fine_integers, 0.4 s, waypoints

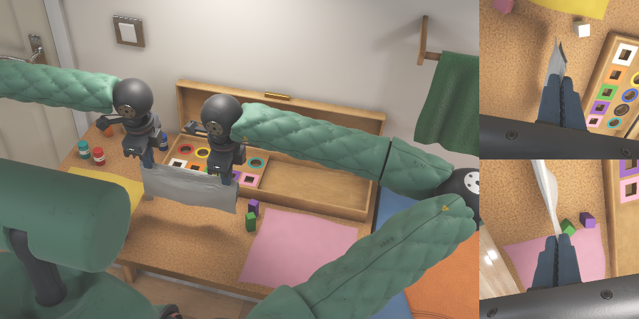R 585 -89 995, 13 0 -99, 99 0 13, 2. L 586 110 995, 13 0 -99, 99 0 13, 2. Base. Camera -289 -382 1882, 71 21 -67, 29 -96 0
58494,-8948,99503,21574,21571,1405,218,58604,11023,99529,21514,21582,1347,235,0,0,0

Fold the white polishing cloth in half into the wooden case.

58645,-8974,99864,21534,21540,1448,0,58733,11070,99903,21483,21554,1415,13,-7,56,3
